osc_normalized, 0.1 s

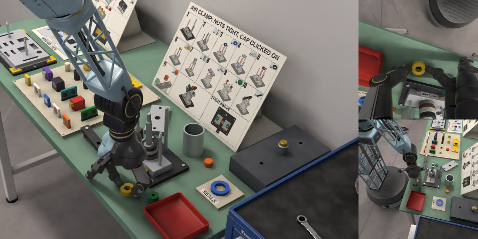R 516 -255 24, 7 2 -100, -26 96 0, 30, tips 0 -27 175, 30 105 172, 0 27 178, -30 102 174. Base. Camera -7 -1116 981, 50 63 -60, 80 -60 4

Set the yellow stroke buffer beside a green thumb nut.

[0.000, 0.000, 0.000, 0.000, 0.000, 0.000, 0.62, 0.000, -0.013, 0.000, 0.000, 0.000, 0.000, 0.000, 0.026, 0.007, 0.000, -0.005, 0.006, 0.000, 0.000, 0.000]
